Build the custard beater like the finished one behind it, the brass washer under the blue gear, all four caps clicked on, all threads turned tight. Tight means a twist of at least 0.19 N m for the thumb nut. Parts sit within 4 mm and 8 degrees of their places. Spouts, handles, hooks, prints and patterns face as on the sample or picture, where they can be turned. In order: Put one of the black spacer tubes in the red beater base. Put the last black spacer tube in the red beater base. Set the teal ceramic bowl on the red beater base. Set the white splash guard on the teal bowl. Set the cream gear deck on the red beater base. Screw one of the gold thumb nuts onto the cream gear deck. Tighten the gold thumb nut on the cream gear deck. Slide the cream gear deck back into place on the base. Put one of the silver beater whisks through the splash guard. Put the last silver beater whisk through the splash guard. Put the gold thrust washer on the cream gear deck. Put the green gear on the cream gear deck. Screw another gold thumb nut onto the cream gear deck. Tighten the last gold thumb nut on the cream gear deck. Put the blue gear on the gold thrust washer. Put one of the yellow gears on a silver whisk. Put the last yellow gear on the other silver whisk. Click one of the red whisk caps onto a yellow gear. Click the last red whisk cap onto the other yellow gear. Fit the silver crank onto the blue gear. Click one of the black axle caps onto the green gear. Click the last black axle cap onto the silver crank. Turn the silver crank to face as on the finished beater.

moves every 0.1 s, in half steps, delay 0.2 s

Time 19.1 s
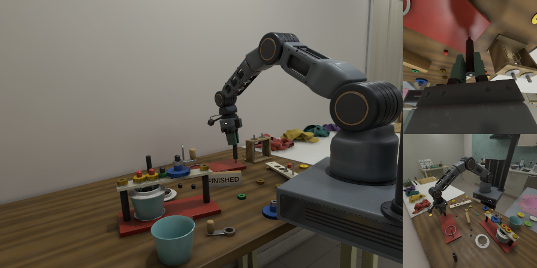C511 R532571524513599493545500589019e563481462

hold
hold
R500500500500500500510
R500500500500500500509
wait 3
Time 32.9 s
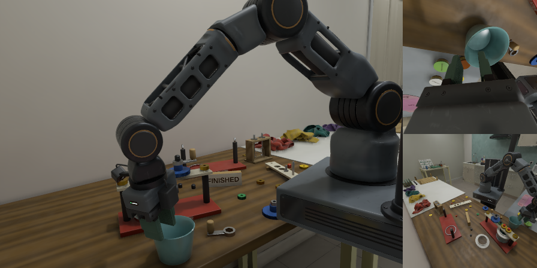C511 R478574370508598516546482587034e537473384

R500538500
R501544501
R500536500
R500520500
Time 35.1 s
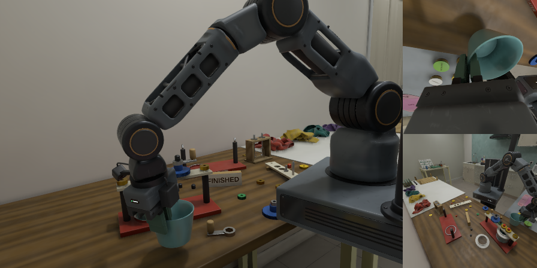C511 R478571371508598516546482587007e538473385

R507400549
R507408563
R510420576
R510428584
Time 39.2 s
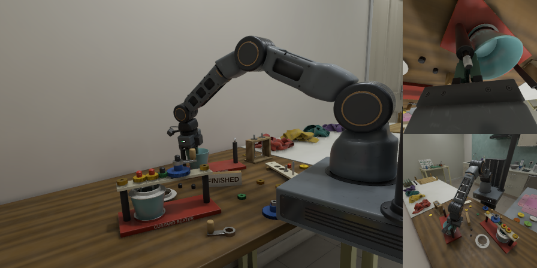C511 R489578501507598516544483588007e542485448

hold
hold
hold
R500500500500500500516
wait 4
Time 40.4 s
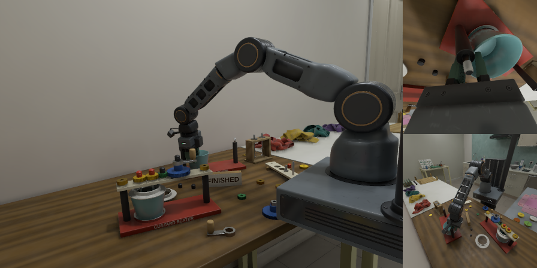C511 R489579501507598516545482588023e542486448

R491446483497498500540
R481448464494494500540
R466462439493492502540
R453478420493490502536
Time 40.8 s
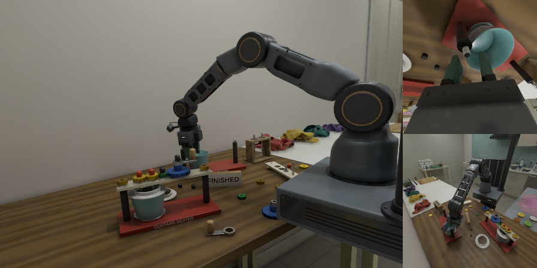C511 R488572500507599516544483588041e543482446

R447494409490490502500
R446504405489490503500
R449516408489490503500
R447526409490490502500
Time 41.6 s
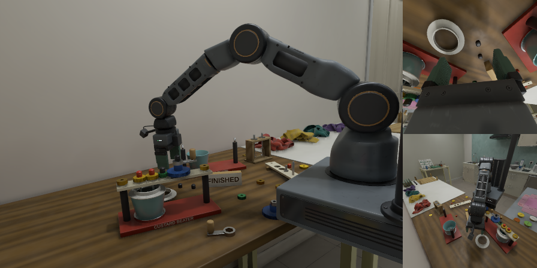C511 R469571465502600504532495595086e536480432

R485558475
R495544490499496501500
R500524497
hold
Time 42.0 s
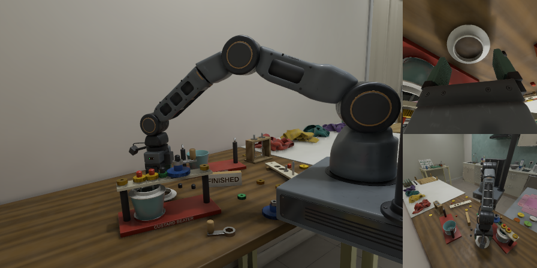C511 R463584455501600501526499597086e530488429

hold
hold
hold
R500512500
R500524500
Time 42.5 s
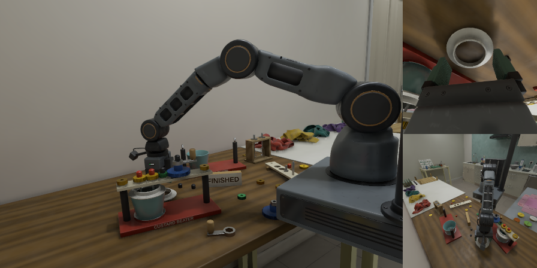C511 R463587454500600500525500597086e529490430

R500528500
R500522500
R500512500
hold
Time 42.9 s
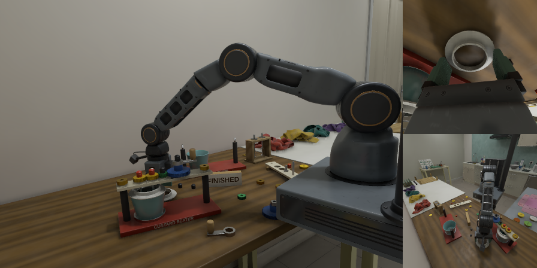C511 R463591454500600500525500597086e528492430

hold
R501500501500500500478
hold
R500500500
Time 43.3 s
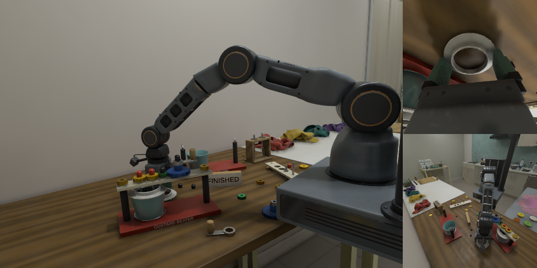C511 R463592454500600500525500597086e528493430

hold
hold
hold
hold
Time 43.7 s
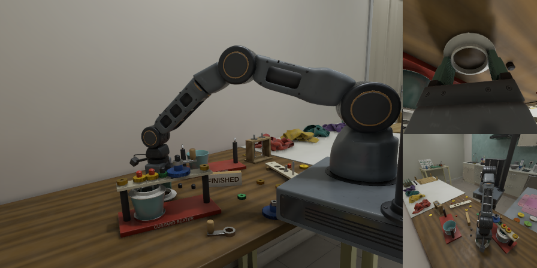C511 R463592454500600500525500597069e528493430

hold
R500476503500502500500
R503448508500504500500
R515422525500506500500
R528414541500506500500
R536416559500506500500
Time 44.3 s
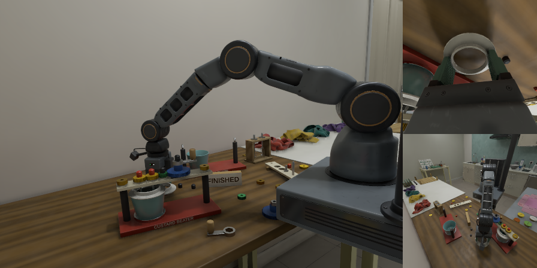C511 R464585456500600500527500596069e529490430

R540422569500508500500
R545430576499508499500
R548436581499508499500
R550446585500508500500
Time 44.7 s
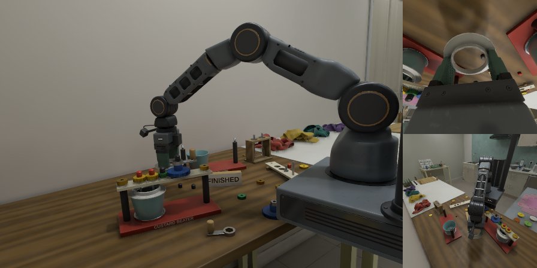C511 R471568468500600500532500595069e537479434

R551452589501508499500
R554464589501508499500
R554474592500508500500
R556492593500508500500
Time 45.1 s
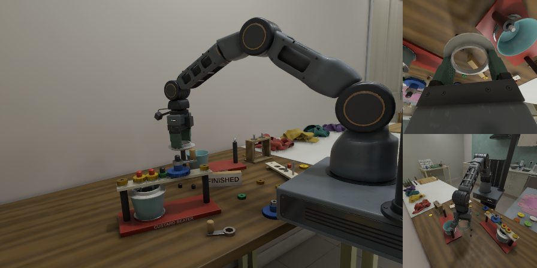C511 R481557487500600500537500593069e544475440

R554512592500508500500
R543542574501508499500
R531562552503506500500
R516564528501504501500
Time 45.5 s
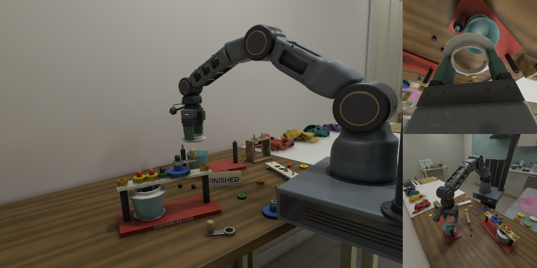C511 R492557506500600499543501590069e549478449

R505550510500504500500
R501526501
hold
hold
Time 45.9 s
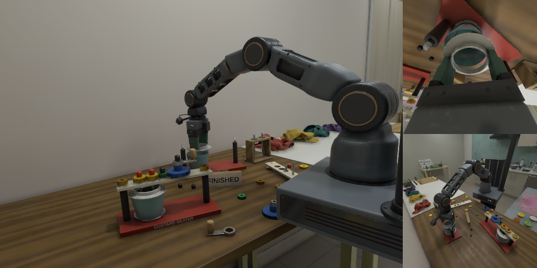C511 R495569511500600500546500589069e549484455

hold
R493504496495500490500
R487508494491500483500
R488512495
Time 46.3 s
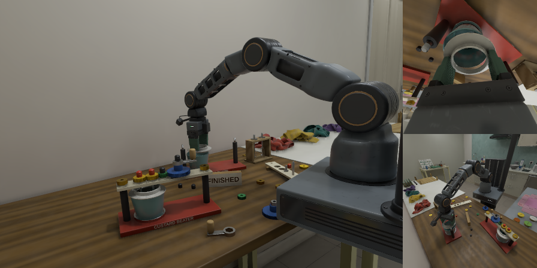C511 R495569511501600499546500589069e549485455

R496510499498500496500
R500504500
R496504502
R496504502502500504500
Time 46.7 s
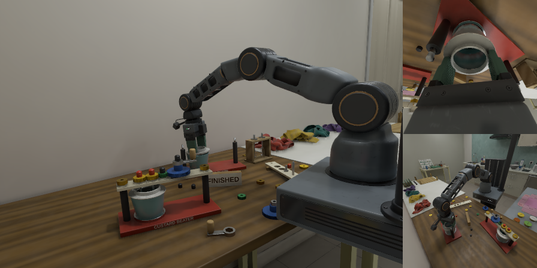C511 R494571510508600496546500589069e545491456

R500504500503500508500
R503504500506500511500
R503506500505500510500
R501504499503500506500
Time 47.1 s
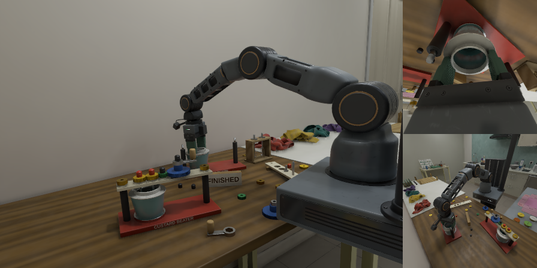C511 R493572510505600497546500589069e546490456

hold
R500500500
hold
R500500500500500500510
R500500500500500500509
hold
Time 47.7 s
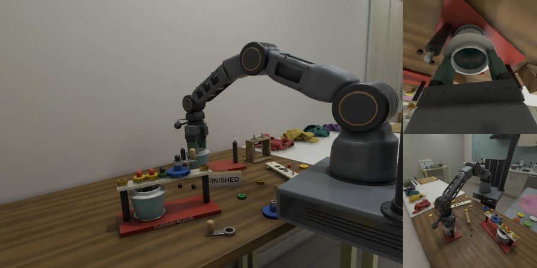C511 R493572510501600499546500589069e547488455

hold
hold
hold
R500496500
R503478500500502500500
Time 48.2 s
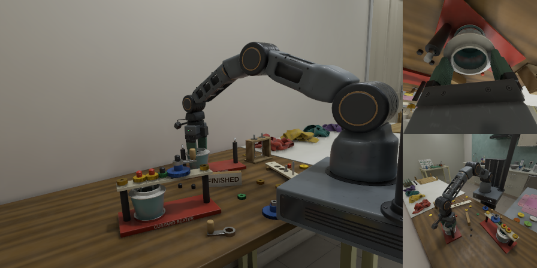C511 R493572510501600499546500589078e547488455

R511458497500506500484
R539450487501514501500
R567452477500522500500
R590464469500526500500
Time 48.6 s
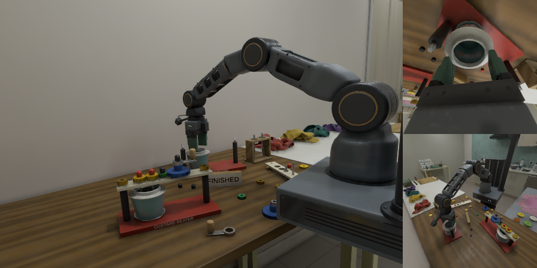C511 R495567510501600500548500588064e548485454

R600476467500528500500
R604488465500528500500
R606494463500528500500
R606500463499528499500
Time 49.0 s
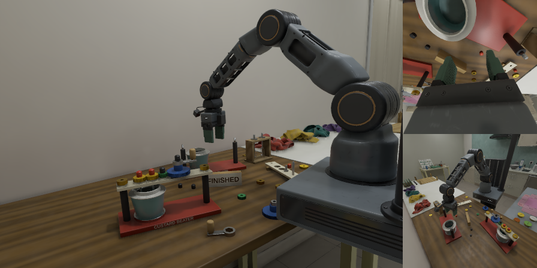C511 R514560504500600500564500577062e559468448

R604502465499528499500
R604506465499528499500
R606510463500528500500
R604514465500528500500
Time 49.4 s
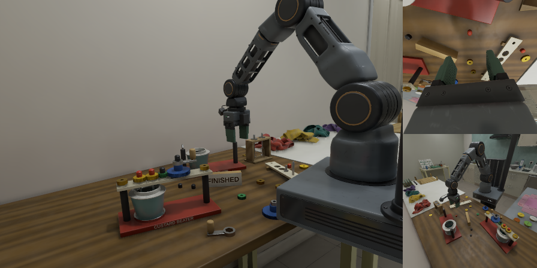C511 R536560496500600500578500562062e571458442

R604520465499528499500
R602526465499528499500
R597532467500528500500
R588540471501526499500
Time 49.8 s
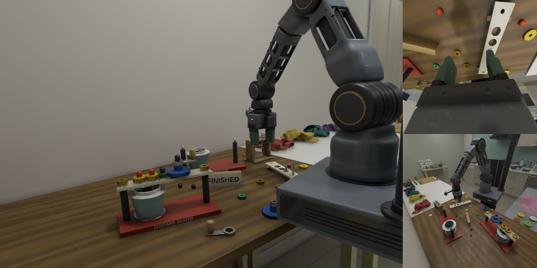C511 R558563489500600500589500545062e581452436

R572548477500524497500
R546550485499516499500
R519542493500510500500
R504524498
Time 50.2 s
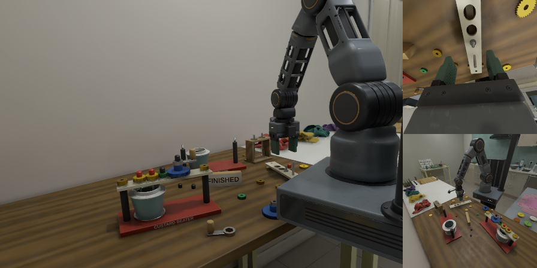C511 R575572483500600500596500528062e587451437

hold
hold
hold
R499520501
R499540501
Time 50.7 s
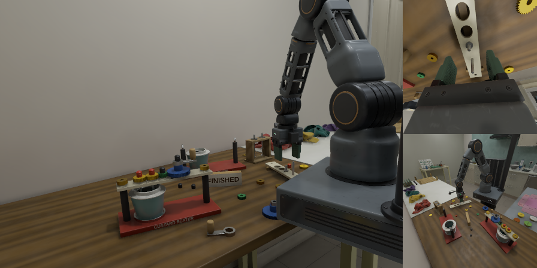C511 R577576483500600500597500525062e587453441

R499552501
R500552500
R501548499
R500536500
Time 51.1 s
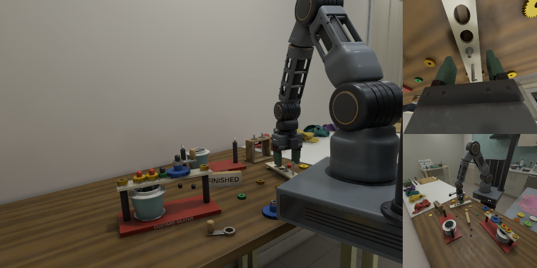C511 R576583483500600500597500525062e586457447

R500520500
R500506500
hold
R500500500500500500475
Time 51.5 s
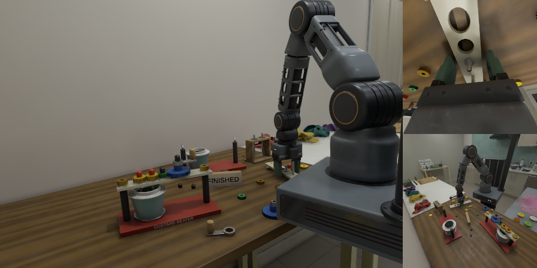C511 R576591483500600500597500525062e584462453

hold
hold
hold
hold
hold
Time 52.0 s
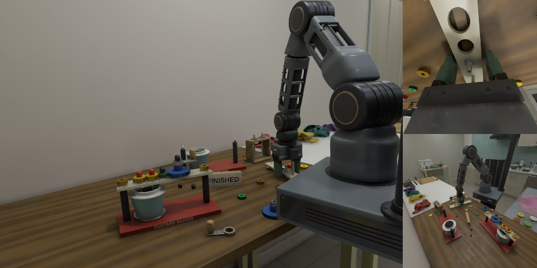C511 R576591483500600500597500525056e584462453

hold
hold
hold
R500500500500500500490
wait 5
R499476501500492500500
R497452503500484500500
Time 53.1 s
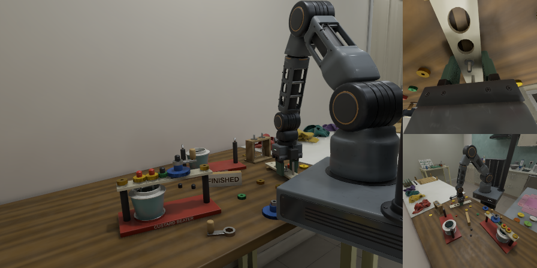C511 R576591483500600500597500525044e584462453

R490434505500474500500
R479428508500468500500
R467430516500464500500
R458436519500462500500
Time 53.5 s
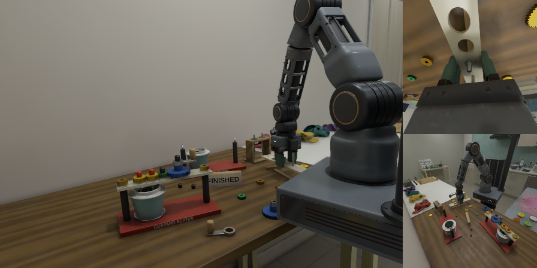C511 R575581484500600500592500539044e585457447

R453444522500462500500
R446448524500462500500
R442454526500464500500
R439458529500464500500
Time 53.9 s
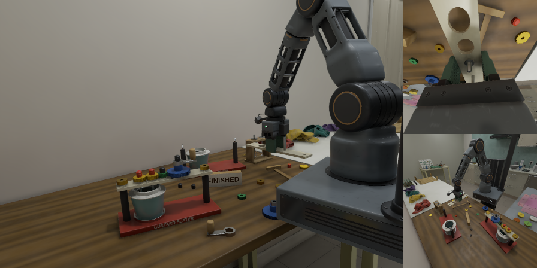C511 R566568488500600500578500562044e584452438

R439464529500462500500
R436468529500462500500
R435472530500462500500
R431472532499462501500
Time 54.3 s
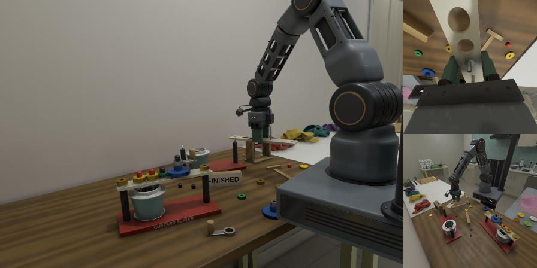C511 R553560493500600500558500581044e581452437

R431476532499464501500
R431480532500464500500
R432484530501462501500
R431486532501462501500
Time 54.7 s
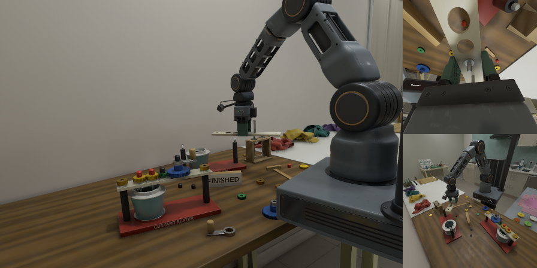C511 R539555500500600499534501594044e575455440

R431490532500464500500
R428494532500464500500
R429500533500462500500
R431506532501462501500
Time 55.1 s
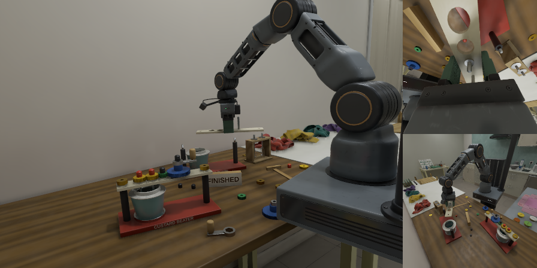C511 R524552506501600499508500600044e568461445

R435518530501464501500
R440528527501464501500
R460536518500472500500
R481536509500482500500
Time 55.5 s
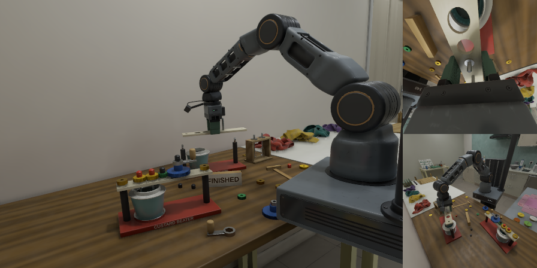C511 R509555512500600500480500598044e559470451

R496522502
hold
hold
hold
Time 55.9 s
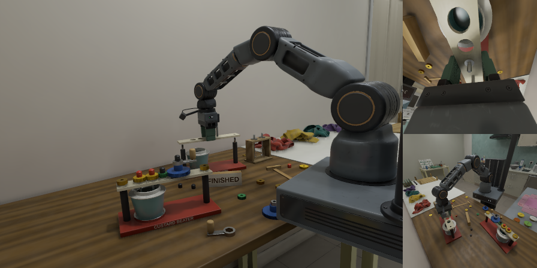C511 R505561514500600500469500595044e555477454

hold
R500504500
R500508500
R500510500
R500510500
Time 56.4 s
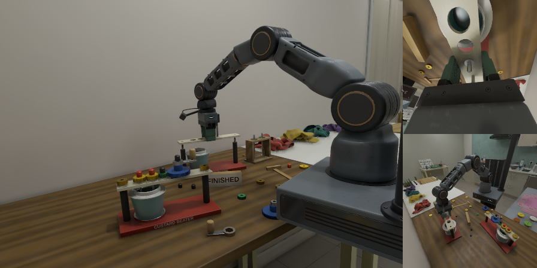C511 R505562514500600500469500595044e555477454

R500510500
R500510500
R500510500
R501510501
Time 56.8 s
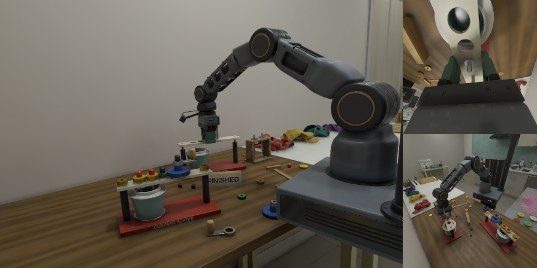C511 R505564514500600500469500595044e555478455

R501510501
R500510500
R501510499
R501506499
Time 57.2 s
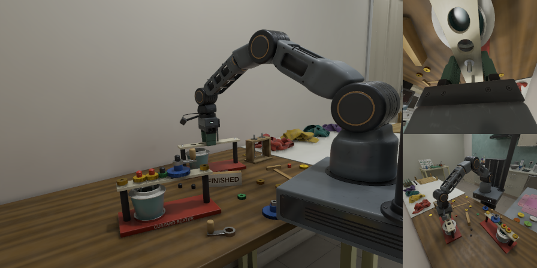C511 R505567514500600500469500595044e554480455

R500502500
hold
hold
R500500500500500500510
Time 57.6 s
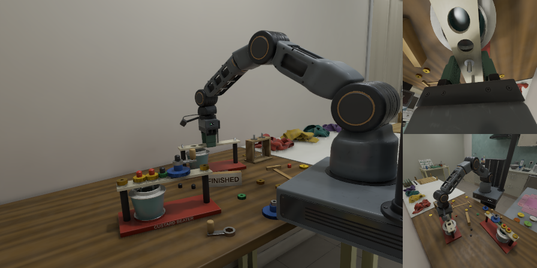C511 R505568514500600500469500595044e554480456

R500500500500500500509
hold
hold
hold
hold
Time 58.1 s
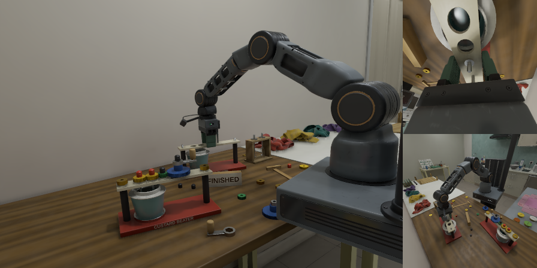C511 R505568514500600500469500595051e554480456

R500496500
R500478500
R501454499
R504426496500496500500
R511412491500492500490
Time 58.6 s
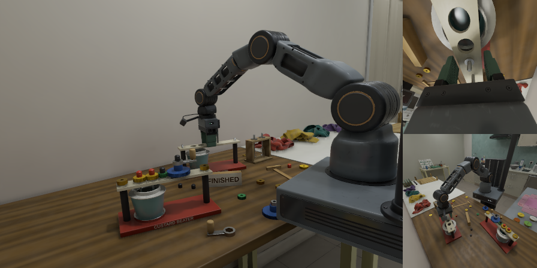C511 R505566514500600500469500595053e554479455

R528424472500488500500
R546450452500486500500
R560484436500486500500
R567512429499486499500
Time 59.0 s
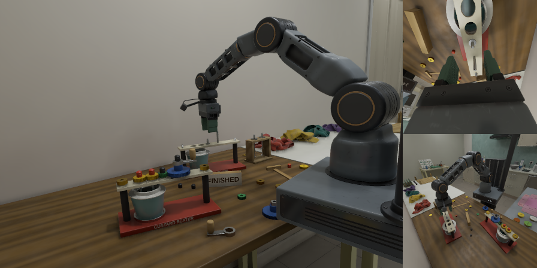C511 R508551512500600500464500593053e559470450

R570534428499484499500
R567544431500484500500
R564552432500484500500
R562556435499484499500
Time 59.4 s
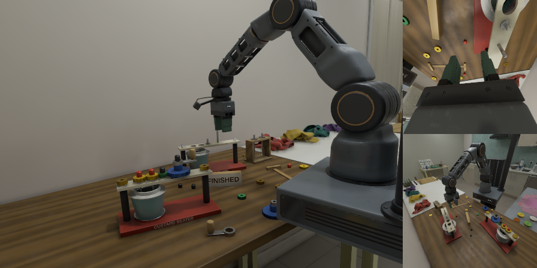C511 R522551498500600500454500589043e567458440

R559562438499484499500
R558566442499484499500
R555568442500484500500
R552572445500484500500
